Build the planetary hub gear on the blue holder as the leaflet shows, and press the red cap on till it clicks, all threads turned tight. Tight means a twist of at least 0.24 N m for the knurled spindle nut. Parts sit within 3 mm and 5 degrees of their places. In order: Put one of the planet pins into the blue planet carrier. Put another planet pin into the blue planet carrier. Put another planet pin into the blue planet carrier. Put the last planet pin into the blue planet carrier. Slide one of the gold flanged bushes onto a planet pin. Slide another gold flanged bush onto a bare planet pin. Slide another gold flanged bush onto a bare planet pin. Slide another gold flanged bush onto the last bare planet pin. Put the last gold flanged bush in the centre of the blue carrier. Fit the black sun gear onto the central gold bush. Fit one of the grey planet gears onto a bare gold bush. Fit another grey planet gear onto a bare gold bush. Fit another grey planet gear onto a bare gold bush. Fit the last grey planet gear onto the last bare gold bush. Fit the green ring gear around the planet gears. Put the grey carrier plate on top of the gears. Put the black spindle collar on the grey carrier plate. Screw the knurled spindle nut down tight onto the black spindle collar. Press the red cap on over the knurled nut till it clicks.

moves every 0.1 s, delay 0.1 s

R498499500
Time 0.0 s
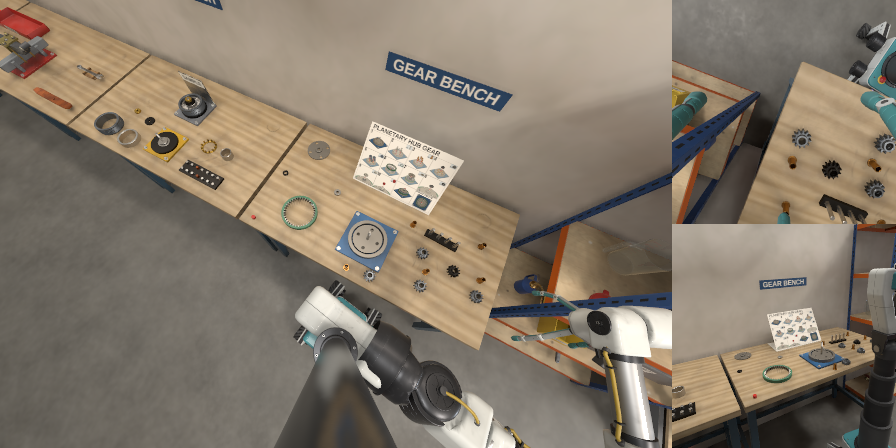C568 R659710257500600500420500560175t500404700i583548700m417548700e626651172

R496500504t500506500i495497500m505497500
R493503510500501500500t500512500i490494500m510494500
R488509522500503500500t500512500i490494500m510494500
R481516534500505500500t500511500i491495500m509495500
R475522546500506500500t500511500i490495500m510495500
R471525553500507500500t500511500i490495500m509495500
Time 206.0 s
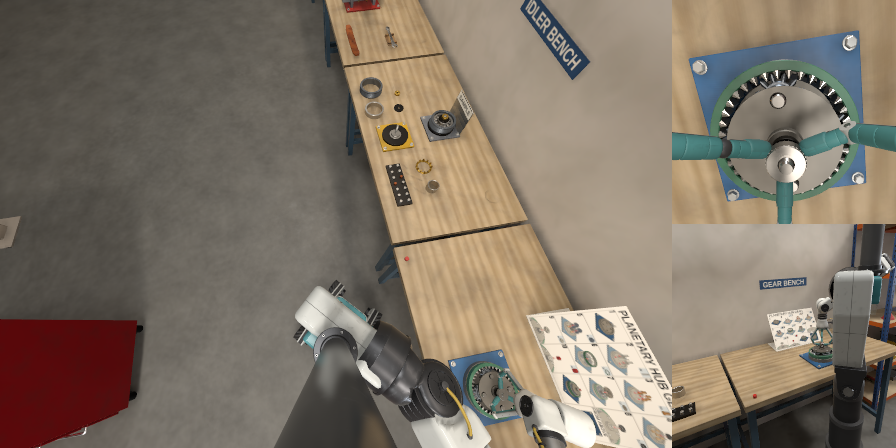C568 R644762201500600500416500554028t500481666i519511666m482511666e594636144

R499500501500573500500e498511497
R499500502500576500500
R499500502500577500500e498511497
R500500502500577500500e498512497
R500500502500577500500
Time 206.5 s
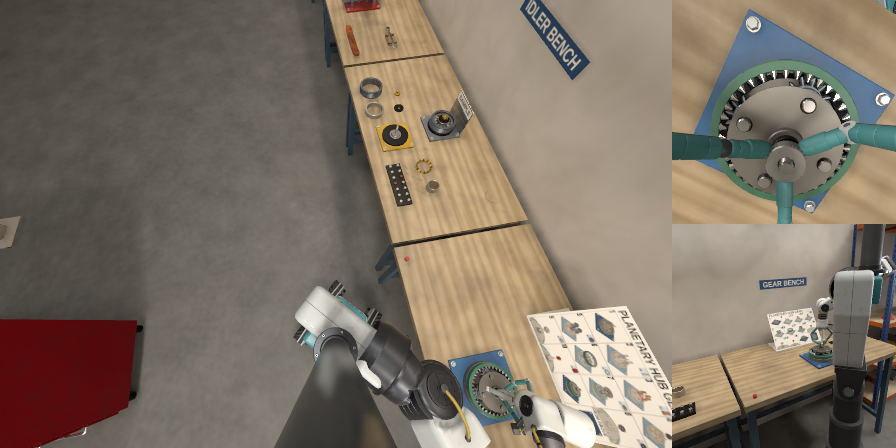C567 R644762201500600500496500600028t500481666i519510666m482511666e593639143

R500500502500577500500e498514498
R501500502499577500500
R501500502499577500500e499513498
R501500502500577500500
R501500502500578499500e497513497
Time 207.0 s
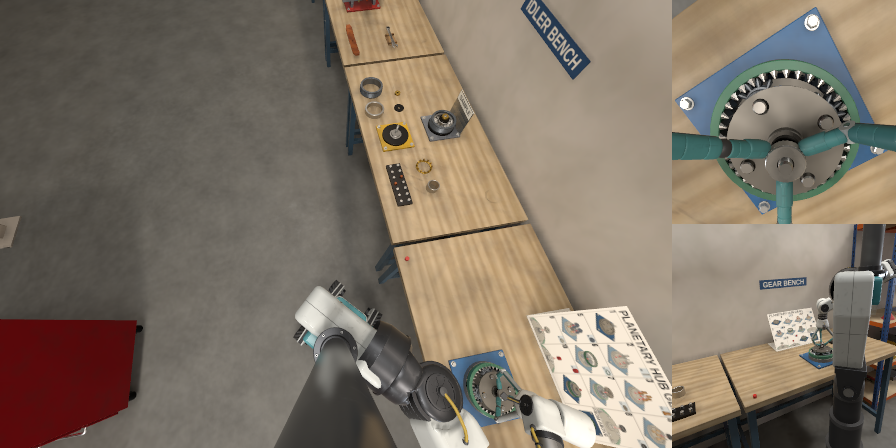C568 R644761201500600500584500554028t500481666i519510666m482511666e591643141

R502500501500578499500
R502500501500578500500e496516497
R502500500500577500500i487497495m511495495
R502500500500577500500e497515498
R501500500500577500500
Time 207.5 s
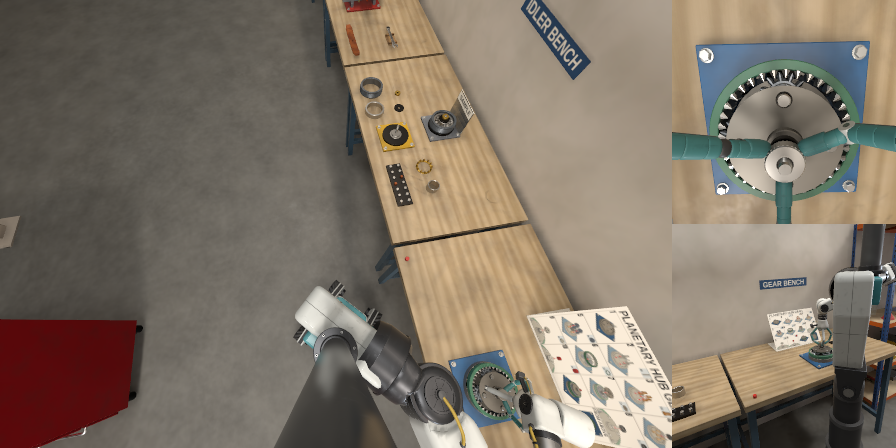C568 R644761201500600500589500454028t500481666i518510666m482510666e589647139

R501500500500577500500e497513498
R501500499500573500500
R501500499500566500500t500506497i491497496m509497496e496514497
R501501499500552500500t500502499i497499499m503499499
R500500499500533500500t500499500i501500500m500500501
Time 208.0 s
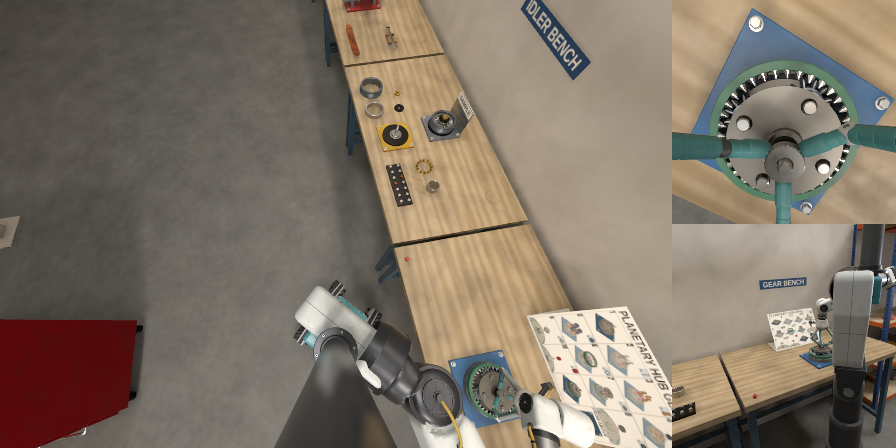C568 R644762201500600500510500400028t500481666i518511666m481510666e587652138

R500500499500503500500t500498500i501501500m499500500
R500500499499474500500t500498500i501501500m499501500e504496502
R500500500499449500500t500498500i502502500m499501500
R499499501500435501500t500497500i503502500m498502500e506492503
R499499501500428501500t500497500
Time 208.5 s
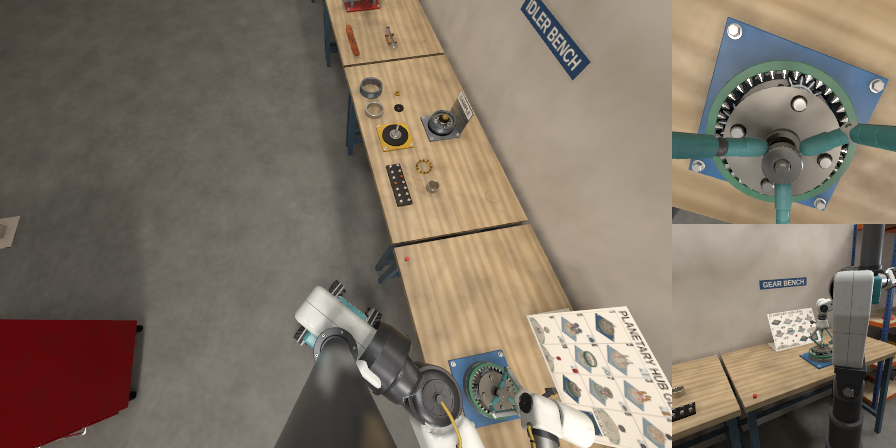C568 R644762201500600500508500400034t500477667i520512666m479511667e587653139

R498499501500426501500e507490504
R498499501500425500500
R499499501500425500500i501500500e506488503
R499499501500424500500t500499500e506491504
R499499501500424500500i501500501
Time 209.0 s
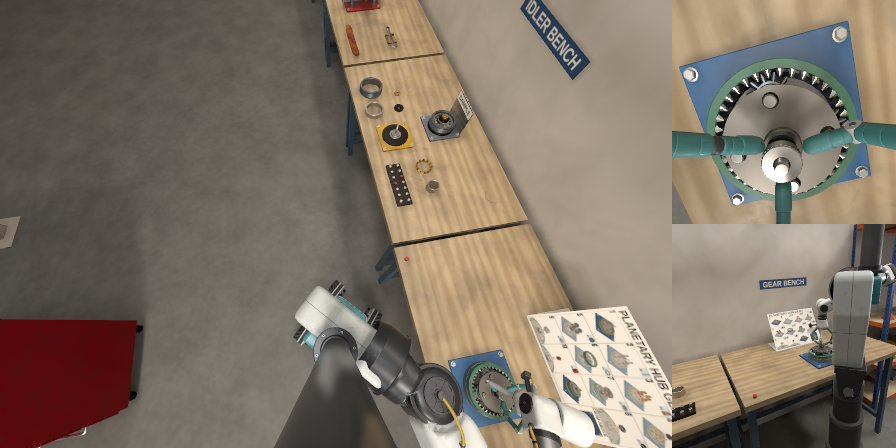C568 R644762201500600500588500453039t500474667i522513667m477513667e589648140

R499499501500424501500t500499501e506492504
R499498501500425501500
R499498501500425500500
R499499501500424500500e506491504
R499499501500424500500
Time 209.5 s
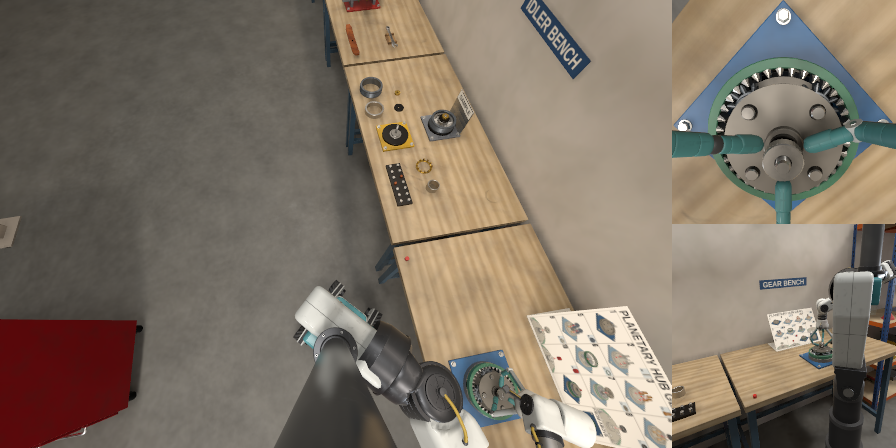C568 R644762201500600500580500560041t500473668i523513667m477513667e591642142

R499499501500424500500e506493504
R499499501500424500500
R499499501500424500500e505493504
R499499501500425500500
R499499500499425500500e506493505
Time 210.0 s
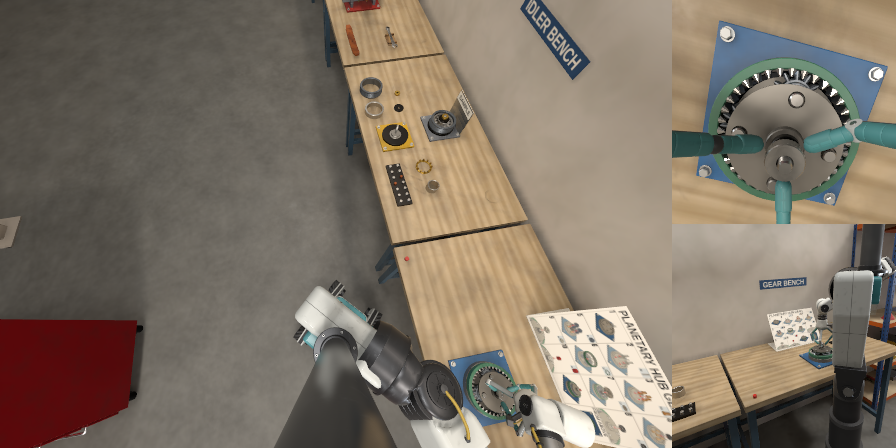C568 R644762201500600500499500600041t500473668i523513667m477513667e593639143

R499499500499425500500
R499499501500424500500e507493505
R499499501500424500500
R499499501500424500500e505494504
R499499500500424500500
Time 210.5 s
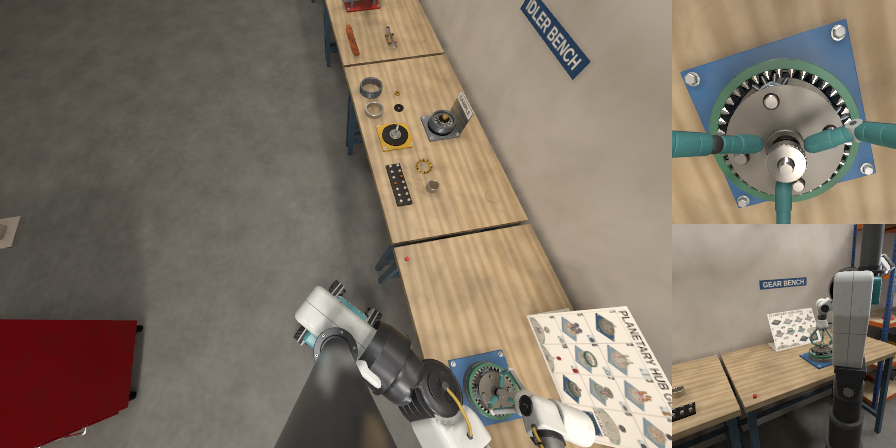C568 R644762201500600500414500551041t500473668i523513667m477513667e594636144

R499499501500425500500e505494505
R499499501500429500500
R499499501500436500500t500503500i498499500m502499501e505495504
R499499501500450500500t500505500i496498500m504498501
R499499500500465500500t500505500i496498500m504498500
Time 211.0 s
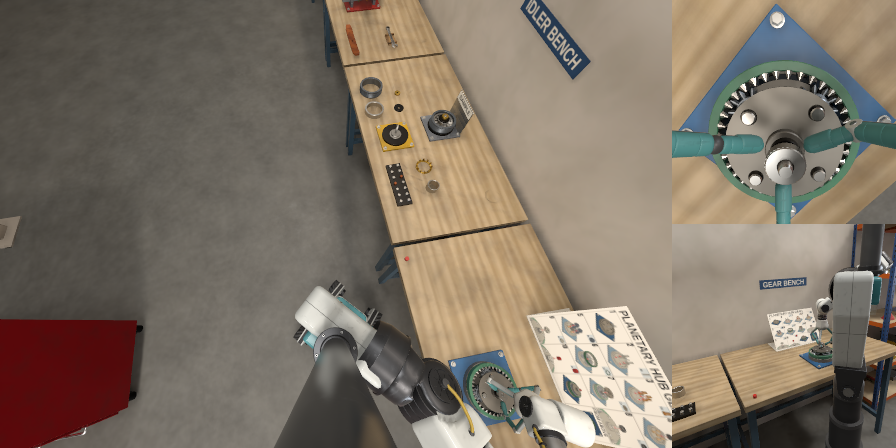C568 R644762201500600500410500456040t500474668i523513667m477513667e596632146

R499499500500480500500t500505500i496498500m505498500
Rt500505500i496498500m501500500
Rt500505500i500499500
R499499500t500503498i496497498m506498497
Rt500505496i493495496m510495495
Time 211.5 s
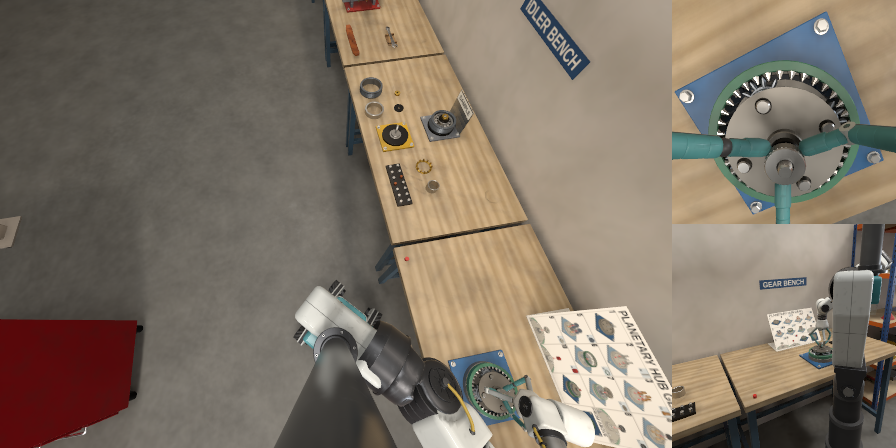C568 R644762201500600500428500430031t500480668i518511668m479511669e597632147

Rt500507495i490494495m512494494
R499499500500503500500t500506496i492496496m510496495
R499498500500518500500
R499498500500536500500e498506497
R499498500500554499500t500507497i491496496m511495495
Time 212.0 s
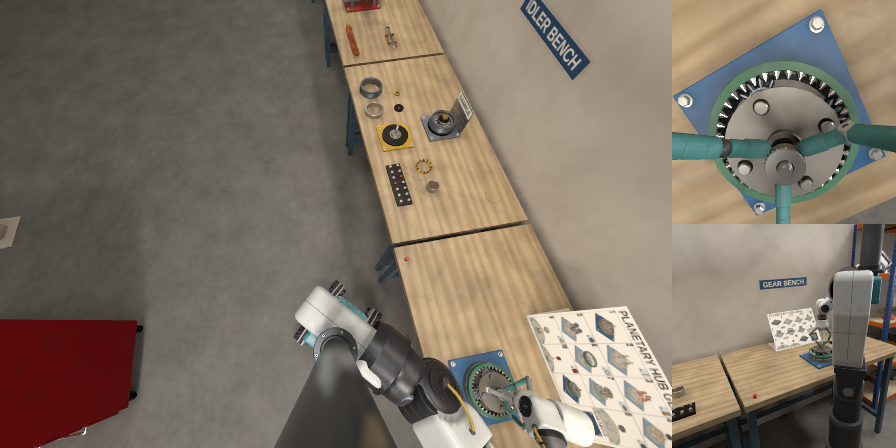C568 R644763201500600500422500437028t500481667i518510667m480511668e597632147

R499498500500566499500t500506497i492497496m509495495e496510495
R499498501500572499500
R499498501500575500500t500506497i490496495m510494495e497511496
R499498501500575500500t500507496i489496494m511494494
R499498501500576500500t500508496i487495494m512493494e497511496
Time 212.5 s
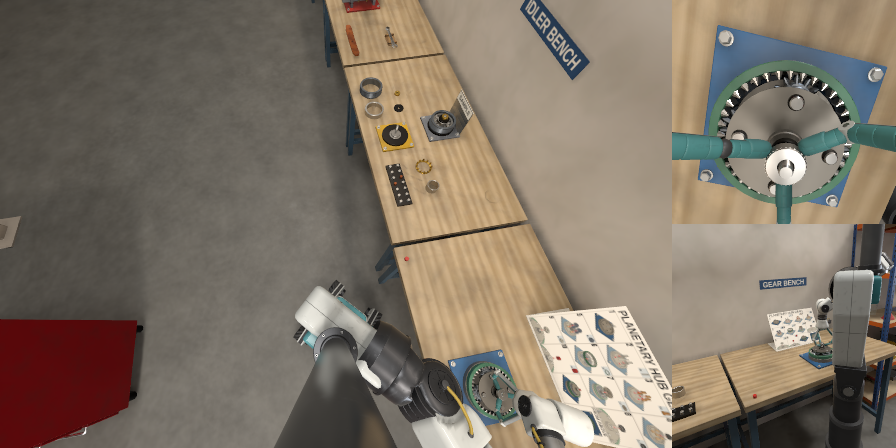C568 R644763201500600500402500522028t500481667i518510667m481511667e595635145

R499498501500576500500
R499498502500576499500e497510496
R499498502500576499500
R500498502500576499500e496513496
R500498502500576500500
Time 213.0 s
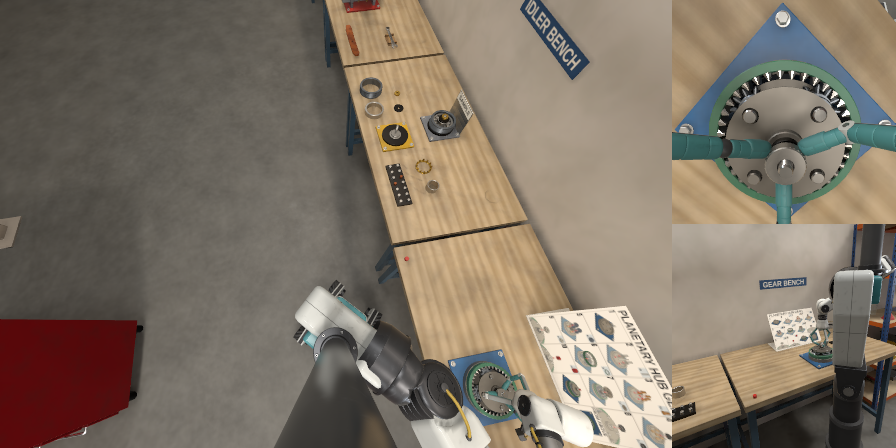C567 R644763201500600500469500595028t500481667i519510667m481511667e593638144

R500498502500575500500e497514497
R501498502500575500500
R501498502500575500500e497513497
R501498502500576500500i486497493
R501498502500576500500e497512497
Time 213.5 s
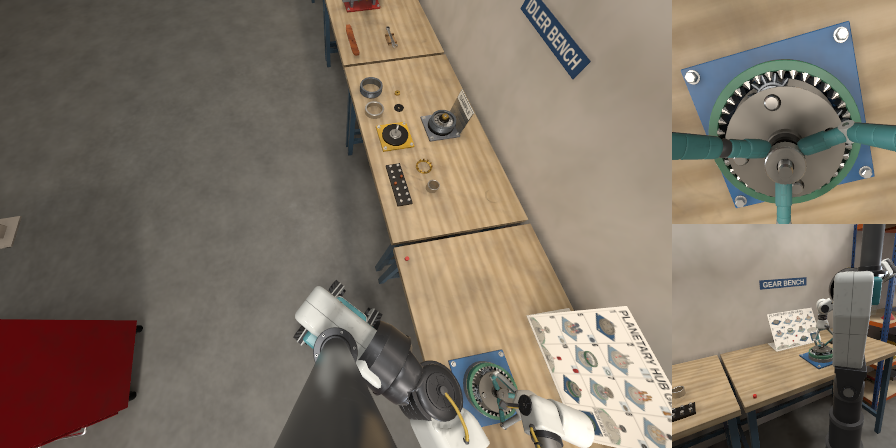C568 R643762201500600500566500576028t500481667i519509667m482510667e591641142

R501498501500576500500
R502498501499576500500e498512497
R502498501499576500500
R502498500500576499500e496512497
R501498500500576499500
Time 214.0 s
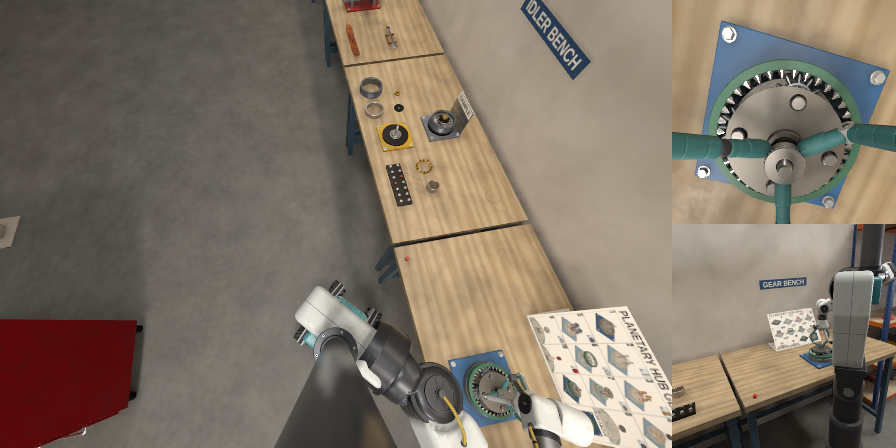C568 R644763201500600500598500482028t500481667i518510667m481510667e590646140

R501498500500576499500e495514497
R501498500500576500500
R501498499500575500500e495515497
R501498499500571500500
R500498499500565500500t500507497i490498496m509495496e496512498
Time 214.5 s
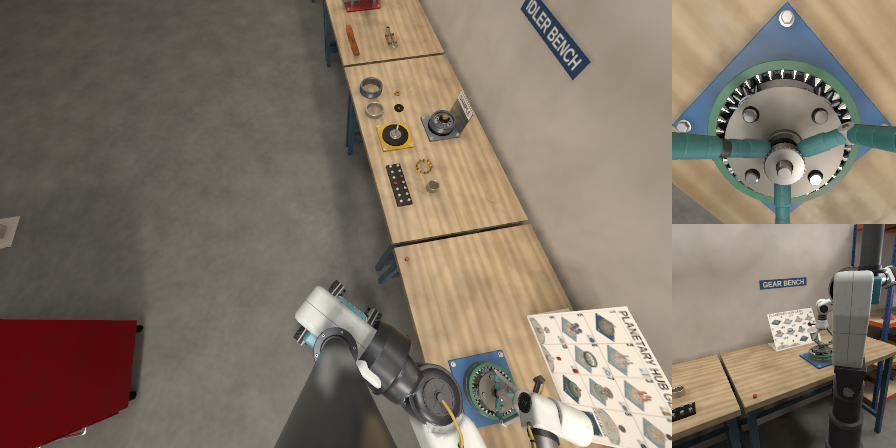C568 R644763201500600500535500406028t500481667i517510666m481510667e588651139

R500498499500550500500t500502499i497499499m503498499
R500498499500532500500t500499500i501500500m500501500
R499498499500502500500t500499500m500501500e499503500
R499499500500473500500t500498500i502501500m499501500e502497501
R499499500500449500500i502502500
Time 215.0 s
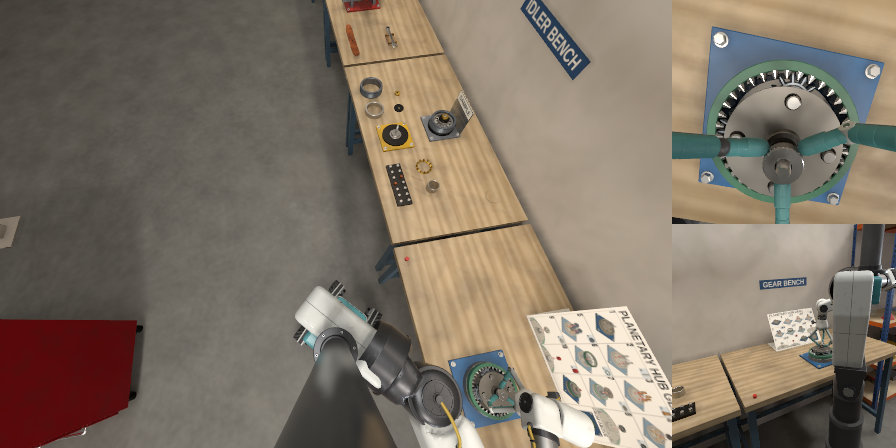C568 R644763201500600500488500401032t500478667i519510667m479511668e587654138

R499499501500435500500t500495499i504503500m497502499e506490503
R499499501500428500500t500495499
R499499501500426500500t500496500m499502500e506489503
R499499501500425500500t500499500m500501500
R499498501500424500500e505490503
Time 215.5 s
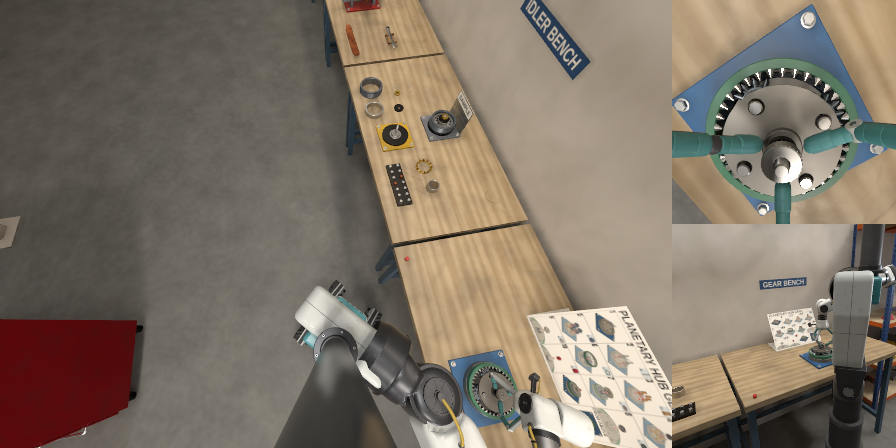C568 R644763201500600500569500428041t500472667i523513667m476513668e588650139

R499499501500424500500t500501501
R498499501500424501500t500501501e506492504
R499499501500424501500i501500501
R499499501500424500500e507491505
R499499501500425500500
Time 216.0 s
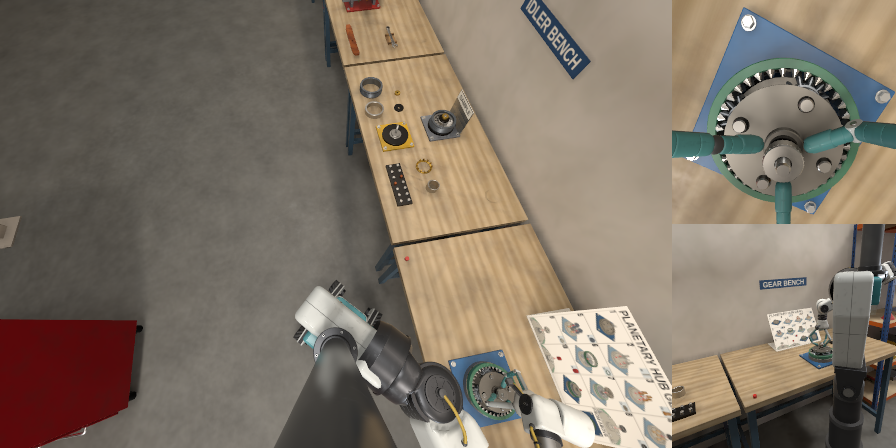C568 R644762201500600500597500523041t500473668i523513667m476513668e590645141

R499499501500425500500e506492504
R499499501499425500500
R500499501500424500500e506492504
R499499501500424500500
R499499500500424500500e505492504
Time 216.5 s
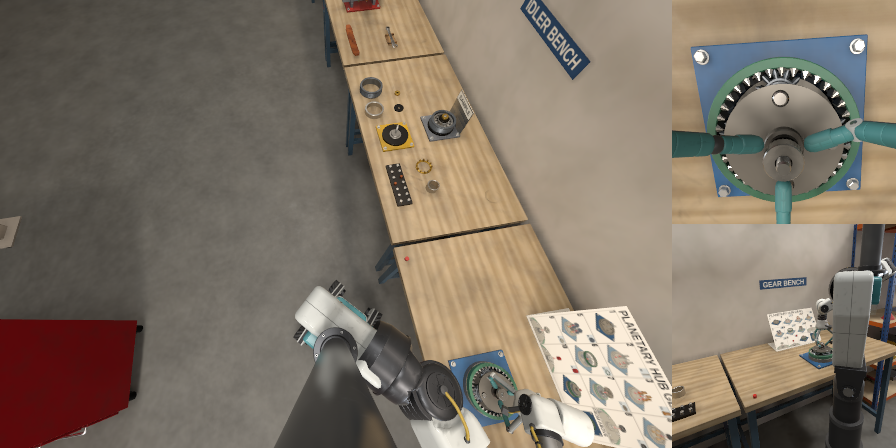C568 R644763201500600500530500595041t500473668i524513668m476513668e592641142

R499498500500424500500
R499498501500424500500e505494504
R499499500499424500500
R499499501500425500500e506494505
R499499501500425500500
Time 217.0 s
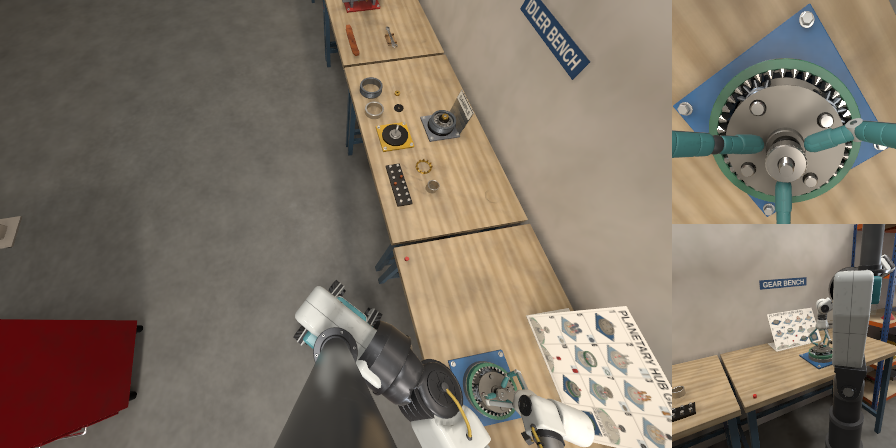C568 R644763201500600500433500575041t500473668i524513668m476513668e594637144

R499499501500425500500e506494505
R499499501500424500500
R499499501500425500500e506494505
R499499500500429500500
R499499501500435500500t500503500i497499500m503499500e504495504
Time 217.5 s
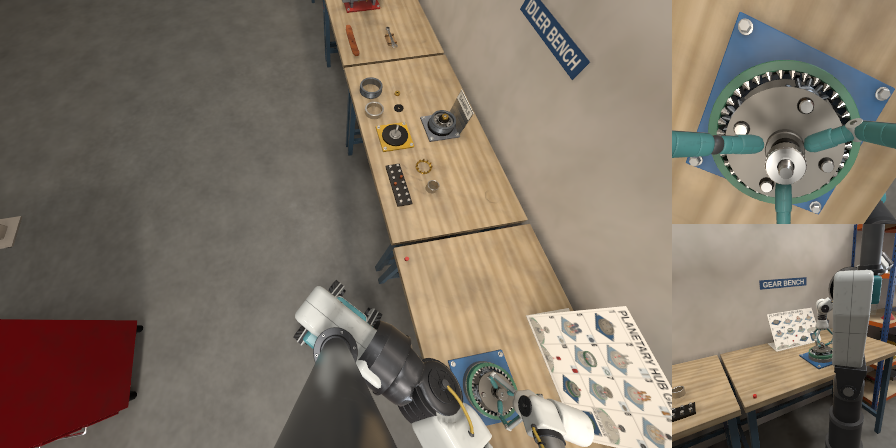C568 R644763201500600500402500482041t500473668i524513668m476513668e596634146

R499499501500450500500t500505500i495498500m505498500
R498499501500465500500t500505500i495498500
R499498501500480500500t500505500i495497500m504498500
R499499500t500505500i499499500m500501500
R499499500t500501499i499499499m501499499
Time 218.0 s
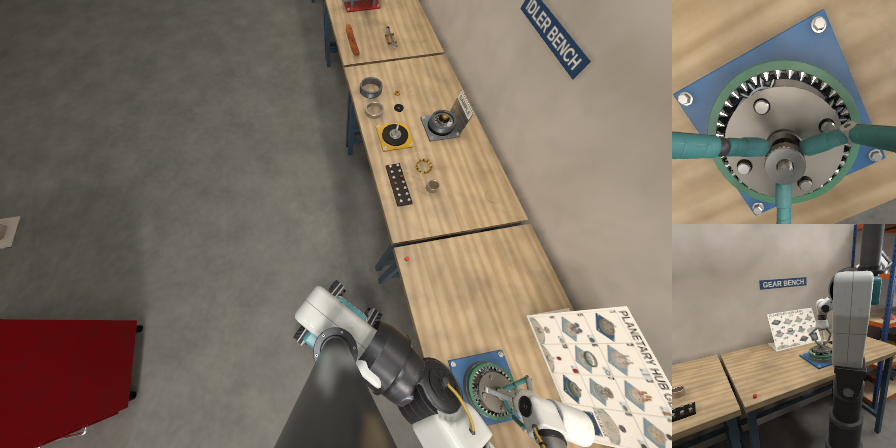C568 R644762201500600500427500431031t500479668i519511668m480511668e597631147

Rt500504497i495496497m506497497
Rt500507495i490494494m511494494
Rt500510494i488493493m513493493
R499498501500503500500
R499498501500518500500
R499498501500537499500t500509496i490494495e499506498
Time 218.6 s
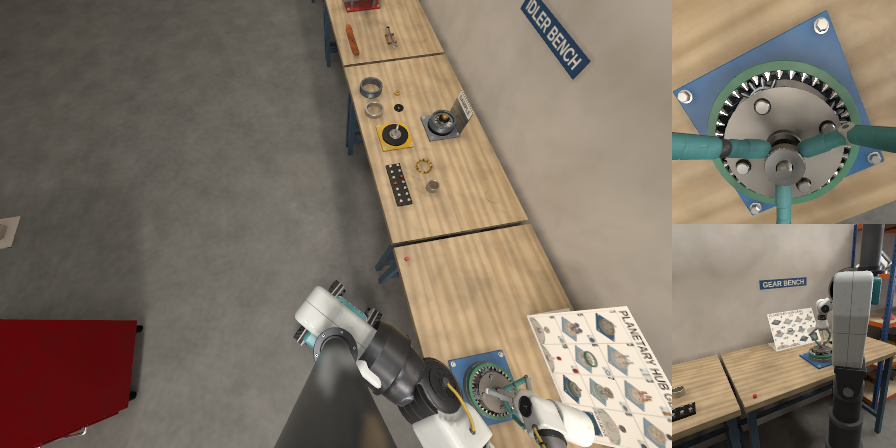C568 R644763201500600500427500431028t500481666i517510667m481511667e597631147

R499498500500555499500i489494495
R499498500500566499500e496510495
R499498501500572500500
R499498501500574500500e497511496
R499498501500575500500
